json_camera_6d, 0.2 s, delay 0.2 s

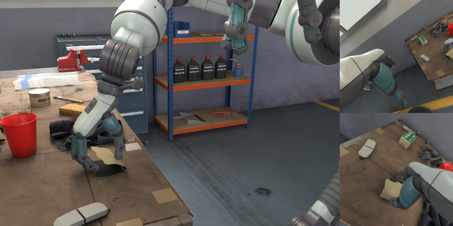R -164 117 826, 22 88 42, -87 37 -33, 45, tips 21 25 152, 30 91 154, 6 91 154. L 144 -106 439, 0 94 33, 89 -15 43, 119, tips 22 14 152, 30 -130 154, 6 -130 154. Camera 1272, 0 -94 -33
{"right": {"position": [-0.164, 0.117, 0.826], "rotation": [0.444, 0.288, -0.848, -0.867, 0.375, -0.327], "gripper": 0.045, "thumb": [0.021, 0.025, 0.152], "index": [0.030, 0.091, 0.154], "middle": [0.006, 0.091, 0.154]}, "left": {"position": [0.144, -0.106, 0.439], "rotation": [-0.457, -0.294, 0.839, 0.889, -0.153, 0.431], "gripper": 0.119, "thumb": [0.022, 0.014, 0.152], "index": [0.030, -0.130, 0.154], "middle": [0.006, -0.130, 0.154]}}

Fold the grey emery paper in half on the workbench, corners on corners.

{"right": {"position": [-0.167, 0.122, 0.827], "rotation": [0.445, 0.292, -0.847, -0.880, 0.316, -0.354], "gripper": 0.033, "thumb": [0.021, 0.033, 0.152], "index": [0.030, 0.086, 0.154], "middle": [0.006, 0.086, 0.153]}, "left": {"position": [0.143, -0.106, 0.439], "rotation": [-0.457, -0.294, 0.839, 0.889, -0.153, 0.431], "gripper": 0.119, "thumb": [0.022, 0.014, 0.152], "index": [0.030, -0.130, 0.154], "middle": [0.006, -0.130, 0.154]}}
